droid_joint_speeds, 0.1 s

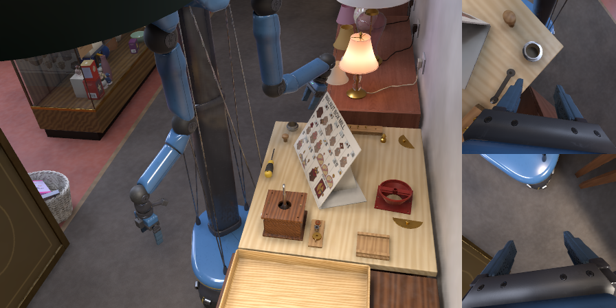R joints 78 -10 71 0 -62 0, 131 -449 726, 0 0 -100, 98 22 0, 94. L joints 96 -4 98 -14 -112 -21, 5 475 912, -19 -32 -93, -97 24 11, 62. Torso joints 831. Base. Camera 1471 -738 2111, -70 37 -61, 53 84 -10

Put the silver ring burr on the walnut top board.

[0.00, -0.01, 0.01, 0.00, 0.00, 0.00, 0.00, 0.30, -0.26, -0.14, 0.07, -0.02, -0.25, 0.34, 0.000, 0.000, 0.000, 0.00]
